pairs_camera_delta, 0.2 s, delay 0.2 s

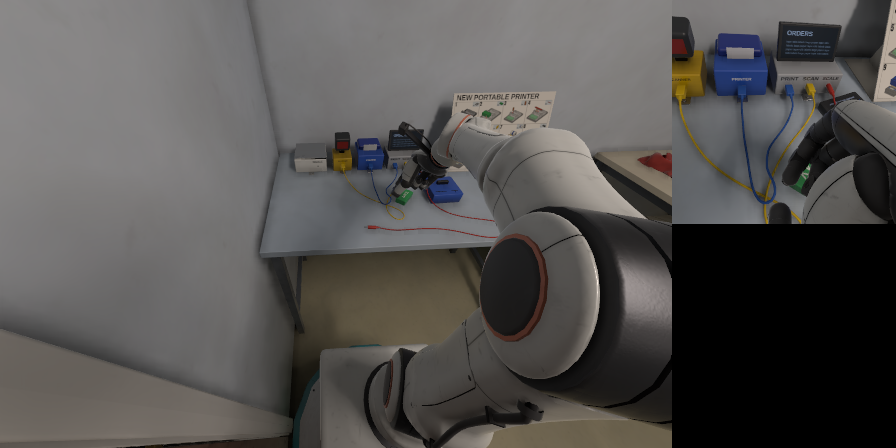R 195 -111 733, -40 58 70, 43 -56 71, 10, tips 24 44 155, 25 89 157, 9 62 105, -14 57 93, -30 56 85. Base. Camera 562, 0 -68 -73

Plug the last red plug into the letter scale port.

position x=-44 y=+67 z=-21 rotation rx=-1.0 ry=-12.8 rz=-12.0 grip=-1 thumb thumb_x=+0 thumb_y=+0 thumb_z=+0 index index_x=-1 index_y=+0 index_z=+0 middle middle_x=+0 middle_y=+0 middle_z=+0 ring ring_x=+0 ring_y=+0 ring_z=+0 little little_x=+0 little_y=+0 little_z=-1 | base forward=+0 left=+0 turn_left=+0.0
